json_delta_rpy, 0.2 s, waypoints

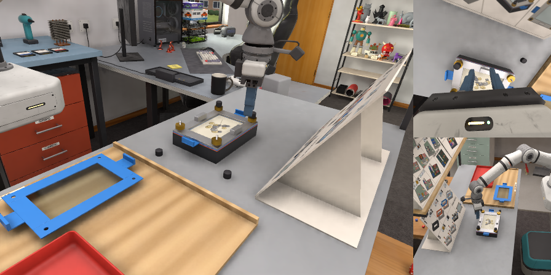R 648 375 111, 0 0 -100, 29 -96 0, 34. Base. Camera 881 -238 369, -44 77 -47, 85 52 6

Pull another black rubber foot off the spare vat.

{"arm": {"position": {"x": -12.6, "y": 63.6, "z": -4.6}, "rotation": {"roll": 0.2, "pitch": 0.2, "yaw": 0.3}}}
